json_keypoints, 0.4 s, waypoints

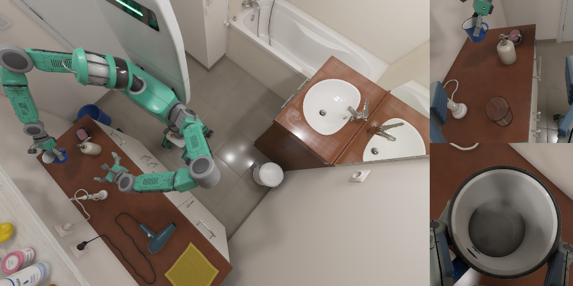R 663 -288 1067, 60 27 -76, 41 -91 0, 82. L 453 117 1240, 17 -92 -35, -99 -16 -6, 116. Base. Camera 177 605 1994, -17 -14 -98, -58 81 -2
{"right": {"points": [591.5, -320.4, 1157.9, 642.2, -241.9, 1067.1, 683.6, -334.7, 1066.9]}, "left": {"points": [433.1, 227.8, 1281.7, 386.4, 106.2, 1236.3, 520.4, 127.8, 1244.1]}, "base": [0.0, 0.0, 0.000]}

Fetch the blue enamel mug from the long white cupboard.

{"right": {"points": [532.0, -307.7, 1213.9, 585.5, -233.8, 1123.4, 622.9, -317.9, 1123.7]}, "left": {"points": [433.1, 228.4, 1281.6, 386.6, 106.8, 1236.1, 520.5, 128.5, 1244.1]}, "base": [-0.1, 0.0, 0.000]}
